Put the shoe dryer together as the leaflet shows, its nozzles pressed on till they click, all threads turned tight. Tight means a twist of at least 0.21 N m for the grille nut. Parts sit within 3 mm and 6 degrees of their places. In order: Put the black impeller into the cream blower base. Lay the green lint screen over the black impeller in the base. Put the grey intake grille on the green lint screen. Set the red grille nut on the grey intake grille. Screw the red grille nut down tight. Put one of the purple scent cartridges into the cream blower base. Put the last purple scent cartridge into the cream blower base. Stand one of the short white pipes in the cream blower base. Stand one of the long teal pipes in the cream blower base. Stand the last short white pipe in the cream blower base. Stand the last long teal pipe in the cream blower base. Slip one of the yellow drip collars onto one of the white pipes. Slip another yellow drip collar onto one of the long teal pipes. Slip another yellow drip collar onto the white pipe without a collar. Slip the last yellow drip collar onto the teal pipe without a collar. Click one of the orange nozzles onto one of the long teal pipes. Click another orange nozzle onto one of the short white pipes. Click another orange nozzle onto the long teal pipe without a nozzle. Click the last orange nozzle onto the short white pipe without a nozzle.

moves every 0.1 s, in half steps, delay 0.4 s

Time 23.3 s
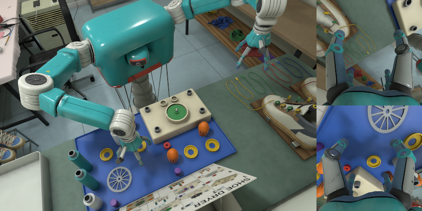C553 R458684330501600500455501590117t500435623i564500623m500565623r435500623e391609353 L582638405500600500416500446126t500573623i573500623m500427623r427500623e582604475

R470540471
R487524486497498501500
R496506498
hold
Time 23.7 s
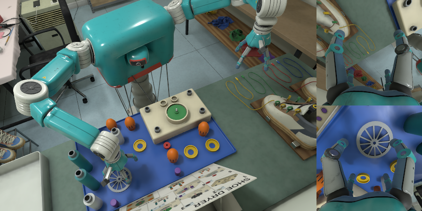C553 R443694314501600500447500585117t500435623i564500623m500565623r435500623e384617352 L582638405500600500416500446126t500573623i573500623m500427623r427500623e582604475

R499496502500500500500
Re504494500
hold
hold
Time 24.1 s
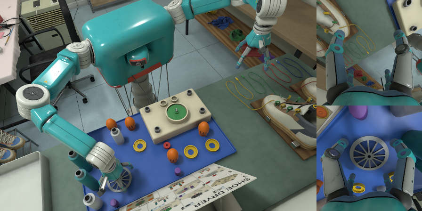C553 R440699311500600499446501584117t500435623i564500623m500565623r435500623e384619351 L582638405500600500416500446126t500573623i573500623m500427623r427500623e582604475

hold
hold
R499514502
R498530499501500498500
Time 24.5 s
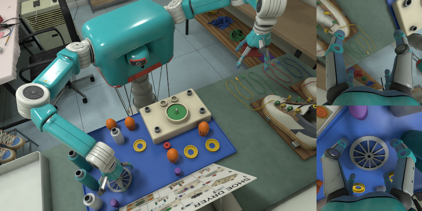C553 R440698311500600499446501584117t500435623i564500623m500565623r435500623e384618351 L582637405500600500416500446126t500573623i573500623m500427623r427500623e582604475

R498532499
R500524500
R499512502
hold
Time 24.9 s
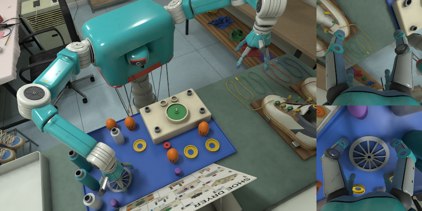C553 R440701312500600500446501584117t500435623i564500623m500565623r435500623e385619351 L582638405500600500416500446126t500573623i573500623m500427623r427500623e582604475

R497504501
Rm500499500
Rt500506500i495500500m500496500r505500500
Rt500507500m500495500
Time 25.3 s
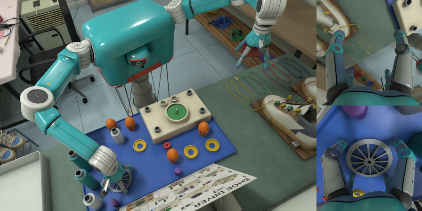C553 R440705311501600500446501584117t500435623i565500623m500565623r435500623e386622350 L582637405500600499416500446126t500573623i573500623m500427623r427500623e582604475

Rt500505500i494500500r506500500
Ri493500501m500494501r506500501
Rt500503501i493500501m500493501r507500501
Ri492500501
Rt500498501
Rt500498500i493500501m500493501r506500501
Ri493500501
Rr506500500
Ri493500501m500494500
Rm500494500r501500500
Rm500494501
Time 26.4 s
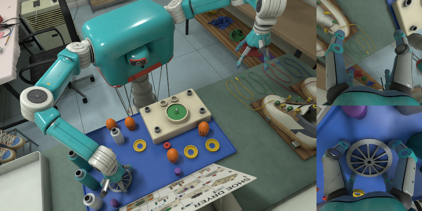C553 R440705311501600500446501584109t500438623i560500622m500561623r441500623e385622350 L582637405500600499416500446126t500573623i573500623m500427623r427500623e582604475

Rm500493501
Ri498500501
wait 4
Rm500499500
R501500503t500504501i496500501m500496501r504500501
R507474508
R517442518t500504500
R533422536i497500500r503500500
R547422552i498500500m500498500
R557434562t500502500r502500500
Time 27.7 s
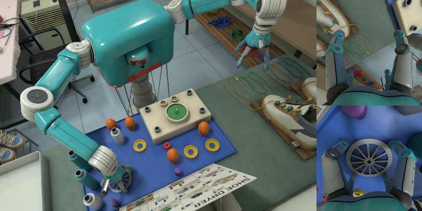C553 R440705311501600500446500584103t500439624i559500623m500556623r443500623e385621351 L582638405500600500416500446126t500573623i573500623m500427623r427500623e582604475

R564442566t500505500i496500500m500497500r504500500e533462506
R567450570t500506500m500496500r504500500
R551462557t500505500i496500500r504500500
R523484526t500504500i496500500m500496500r504500500
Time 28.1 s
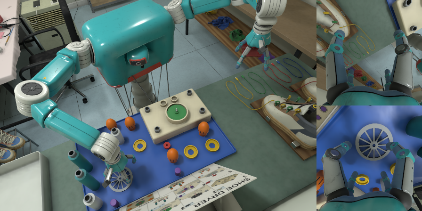C553 R449689320501600500446501584097t500442623i555500623m500553624r447500623e387613352 L582637405500600500416500446126t500573623i573500623m500427623r427500623e582604475

Ri496500500m500496500r505500500
R497498501t500503500i496500500m500496500r505500500
R499496502t500503500i495500500m500496500r505500500
Rt500503500m500496500r505500500
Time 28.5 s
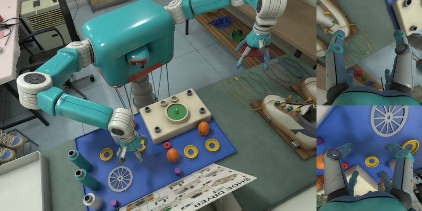C553 R460681332501600499446501584089t500448623i552500623m500550624r450500623e392608353 L582638405500600500416500446126t500573623i573500623m500427623r427500623e582604475

Rt500503500i495500500m500495500r505500500
Rt500504500i495500500m500495500r505500500
Rt500504500i495500500m500495500r505500500
R499498502t500505500i495500500m500495500r505500500
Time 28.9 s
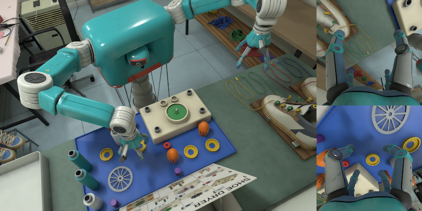C553 R461680333501600500446501584081t500451623i547500623m500546624r456500623e393608353 L582638405500600500416500446126t500573623i573500623m500427623r427500623e582604475

Rt500505500i495500500m500495500r505500500
Rt500505500i495500500m500494500r505500500
Rt500505500i495500500m500494500r506500500
Rt500505500i494500500m500494500r506500500
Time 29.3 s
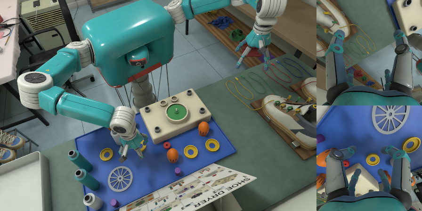C553 R461680333501600500446501584071t500456623i542500623m500541624r461500623e393608353 L582638405500600500416500446126t500573623i573500623m500427623r427500623e582604475

Rt500505500i494500500m500494500r506500500
Rt500506500i494500500m500494500r506500500
Rt500506500i494500500m500494500r506500500
Rt500506500i494500500m500494500r506500500
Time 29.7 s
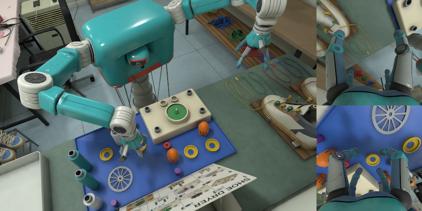C553 R461681333501600500446501584059t500462623i536500624m500535624r467500623e393608353 L582638405500600500416500446126t500573623i573500623m500427623r427500623e582604475

Rt500506500i494500500m500494500r506500500
Rt500506500i494500500m500494500r506500500
Rt500506500i494500500m500494500r506500500
Rt500506500i494500500m500494500r506500500
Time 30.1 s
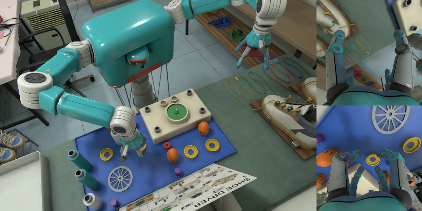C553 R461681333501600500446501584046t500469623i530500624m500528624r474500623e393608353 L582638405500600500416500446126t500573623i573500623m500427623r427500623e582604475

Rt500506500i494500500m500493500r506500500
Rt500506500i494500500m500493500r506500500
Rt500506499i494500499m500493499r506500499
Rt500506499i494500499m500493499r506500499
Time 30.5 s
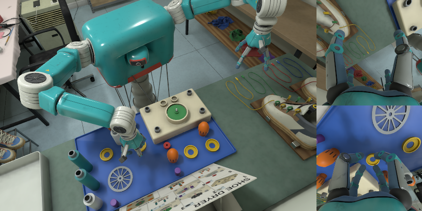C553 R461681333501600500446501584030t500477623i522500624m500520624r481500624e393608353 L582638405500600500416500446126t500573623i573500623m500427623r427500623e582604475

Rt500505500i494500500m500493500r506500500
Rt500504500i495500500m500494500r505500500
Rt500504501i495500500m500494500r505500500
Rt500505500i494500499m500494499r506500499
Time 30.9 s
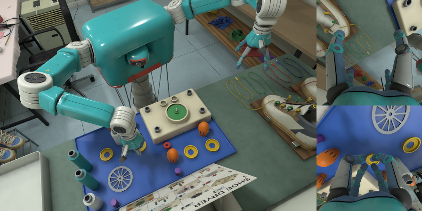C553 R461681333501600500446501584017t500483623i516500624m500514624r487500624e393608353 L582638405500600500416500446126t500573623i573500623m500427623r427500623e582604475

Rt500505500i494500500
R492500494t500494500i506500500m500508499r492500499
R475508475t500485499i515500499m500517498r484500498
R456518456t500477499i523500499m500524498r476500499
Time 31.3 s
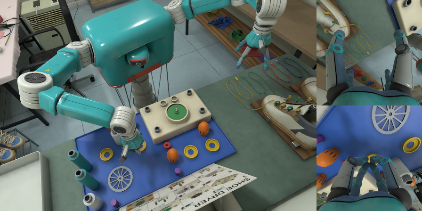C553 R461681333501600500446501584005t500489623i510500623m500508624r492500624e393608353 L582638405500600500416500446126t500573623i573500623m500427623r427500623e582604475

R443524442t500474500i528500500m500528500r472500500
R436530437t500473500i529500500m500529500r470500500
R439540440t500473500i529500500m500530500r470500500
R448548449t500474500i528500500m500529500r472500500
